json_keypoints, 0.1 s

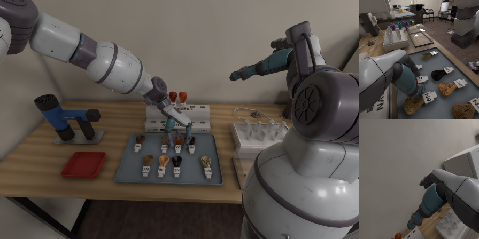R 672 25 402, 62 68 -39, 79 -52 33, 119, tips 21 -14 152, 30 130 154, 6 130 155. L 647 235 25, -43 -12 -89, -32 95 3, 19, tips 21 -31 153, 23 -85 155, 9 -54 93. Camera 226 35 541, 71 32 -63, 42 -91 0
{"right": {"points": [598.3, -57.3, 448.7, 617.7, 60.9, 378.9, 727.1, -11.8, 424.5], "thumb": [21.3, -13.6, 151.9], "index": [29.9, 129.6, 153.6], "middle": [5.7, 130.3, 154.5]}, "left": {"points": [698.2, 249.2, 132.5, 640.2, 253.2, 25.7, 652.8, 216.6, 24.5], "thumb": [21.4, -30.7, 153.1], "index": [22.7, -85.4, 154.9], "middle": [9.0, -54.2, 92.6]}}

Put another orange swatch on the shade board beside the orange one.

{"right": {"points": [598.5, -57.4, 448.6, 617.9, 60.8, 378.7, 727.2, -11.8, 424.4], "thumb": [21.2, -13.5, 151.9]}, "left": {"points": [698.3, 249.1, 130.8, 641.4, 249.8, 24.0, 651.7, 219.9, 23.0], "thumb": [21.4, -35.5, 153.1], "index": [22.7, -80.8, 154.9], "middle": [8.9, -54.0, 92.0]}}
